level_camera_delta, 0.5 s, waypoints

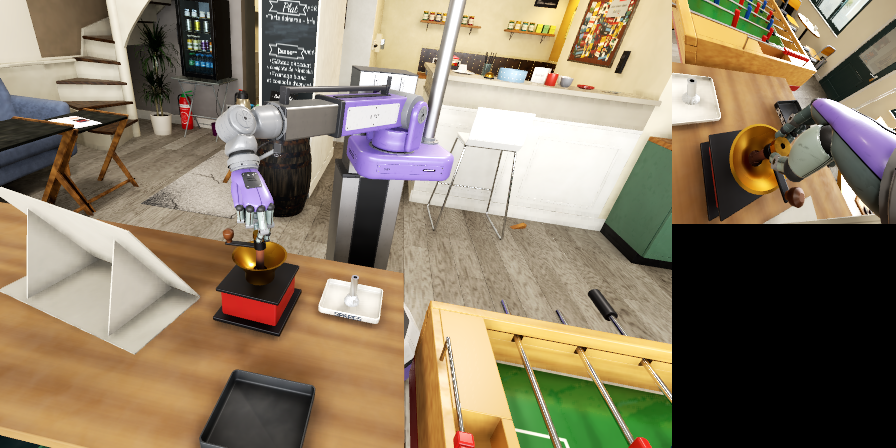R -124 404 665, -1 100 0, 49 1 -87, 21, tips 16 29 122, 24 65 123, 6 66 122, -8 28 65, -17 31 56. Base. Camera 612, 5 48 87, 100 -10 0

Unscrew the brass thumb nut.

R499500499499475500485t500514495i499493498m500495498r500500499l500500501 B500500500
